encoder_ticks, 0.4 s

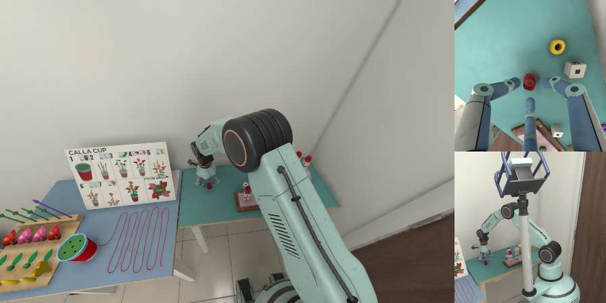R joints -25 42 88 -6 43 91, 491 238 851, 0 -1 -100, 46 -89 1, 38, tips 0 -27 147, 24 14 146, -23 14 146. Torso joints 272. Base. Camera 52 199 1523, 69 -9 -72, -13 -99 0
1764,2528,3051,1985,2532,3087,38,0,-27,147,24,14,146,-23,14,146,272,0,0,2048

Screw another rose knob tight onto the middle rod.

1768,2549,3053,1990,2505,3082,38,0,-27,147,24,14,146,-23,14,146,272,0,0,2048
